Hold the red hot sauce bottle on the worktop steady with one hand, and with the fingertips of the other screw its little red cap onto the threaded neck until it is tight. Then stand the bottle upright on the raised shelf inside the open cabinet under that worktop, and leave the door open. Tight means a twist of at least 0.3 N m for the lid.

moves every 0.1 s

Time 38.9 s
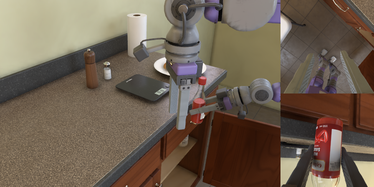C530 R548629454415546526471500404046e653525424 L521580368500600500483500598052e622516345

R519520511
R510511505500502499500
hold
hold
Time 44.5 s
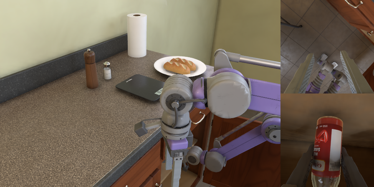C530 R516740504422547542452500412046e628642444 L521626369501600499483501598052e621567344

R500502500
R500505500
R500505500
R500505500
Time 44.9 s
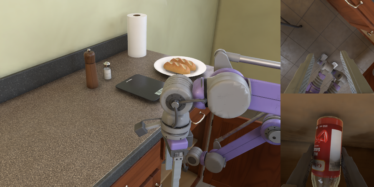C530 R516741504422547542452500412046e628644444 L521627369501600499483501598052e621567344

R500505500
R500505500
R500505500
R500499500
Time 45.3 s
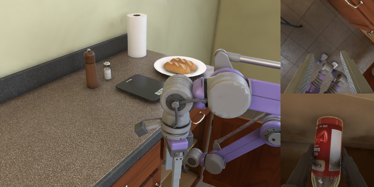C530 R515743504422547542452500412046e628646444 L521626368500600499483501598052e621567344

hold
hold
hold
hold
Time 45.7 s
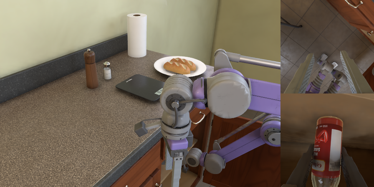C530 R515743504422547542452500412046e628645444 L521627368501600499483501598052e621567344

hold
R500500500500500500534
hold
hold
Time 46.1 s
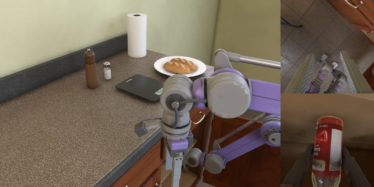C530 R515743505422547542452500412060e628646444 L521626368501600499483501598052e621567344

hold
hold
hold
hold
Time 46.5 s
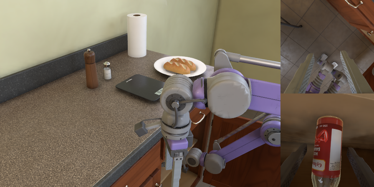C530 R515743504422547542452500412080e628645444 L521626368501600499483501598052e621567344

R506500497
R514498492
R524496486
R532495481
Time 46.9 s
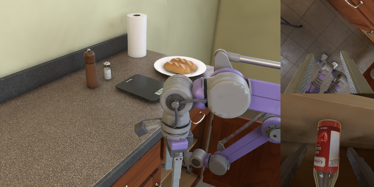C530 R520742502422547542452500412080e628640444 L521627368501600499483501598052e621567344

R537493478
R538490478
R538488478
R537487478
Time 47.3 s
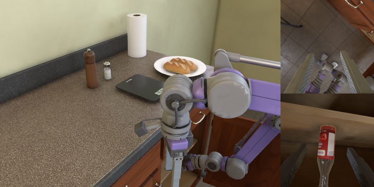C530 R538738492422547542452500412080e630628444 L521627368501600499483501598052e621567344

R537486478
R537486478
R532488481
R524491486
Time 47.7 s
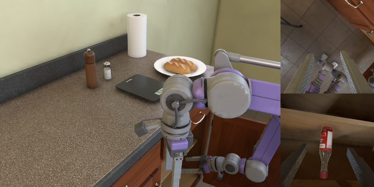C530 R554732483422547542452500412080e632619442 L521626368501600499483501598052e621567344

R514494492
hold
R501500500
hold
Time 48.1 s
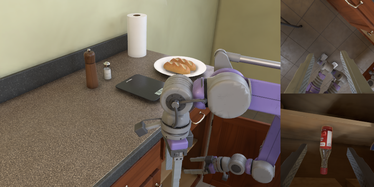C530 R558731481422547542452500412080e633617442 L521626368501600499483501598052e621567344

hold
hold
hold
hold
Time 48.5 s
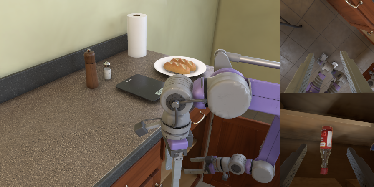C530 R558731481422547542452500412080e633617442 L521626368501600499483501598052e621567344

hold
hold
hold
hold
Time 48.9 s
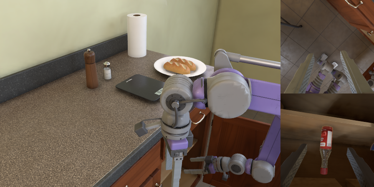C530 R558731481422547542452500412080e633617442 L521626368501600499483501598052e621567344

done
